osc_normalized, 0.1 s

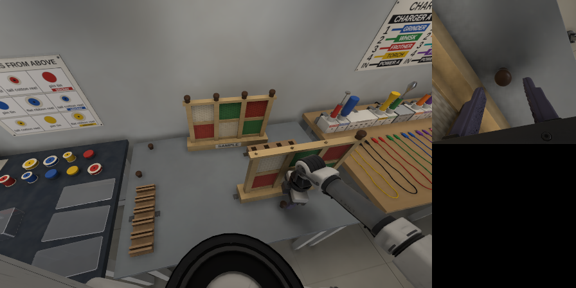R 609 -184 791, 0 0 -100, -98 -18 0, 50. Base. Head 14 48. Camera 246 19 1453, 65 16 -74, 24 -97 0

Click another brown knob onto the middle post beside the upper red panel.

[0.001, 0.005, -0.086, 0.000, 0.000, 0.000, 0.08, 0.000, 0.000, 0.000, 0.000, 0.000]
